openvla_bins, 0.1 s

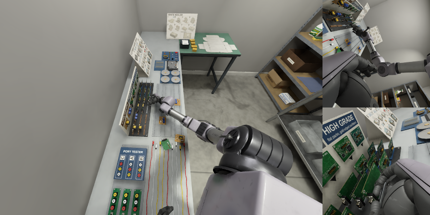R -106 -55 934, -81 37 45, 0 -77 64, 1, tips 15 34 109, 22 56 110, 5 44 64, -12 42 57, -28 40 52. L 51 448 390, 92 -39 -1, 28 69 -67, 96, tips 15 12 123, 26 -105 124, 5 -106 125, -16 -106 122, -40 -102 103. Base. Head -57 57. Camera 805, 0 -54 -84

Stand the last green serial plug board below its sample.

127 131 131 128 128 128 0 128 128 128 128 128 128 128 128 128 128 128 128 128 128 128 128 128 128 128 128 128 255 128 128 128 128 128 128 128 128 128 128 128 128 128 128 128 128 128 128 128 128
